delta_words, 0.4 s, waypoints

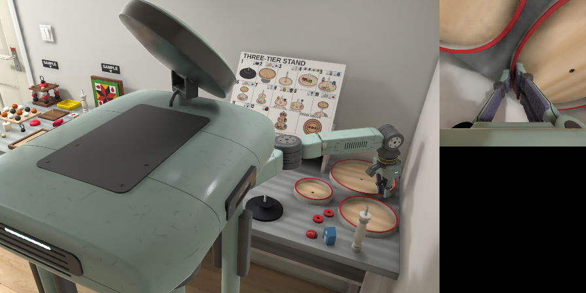R 630 785 1067, 20 98 7, -34 0 94, 9. Base. Camera 816, 1 49 87, 100 -1 0

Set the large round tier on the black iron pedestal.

R left 6 up 37 near 11 tipaway 0 close 9
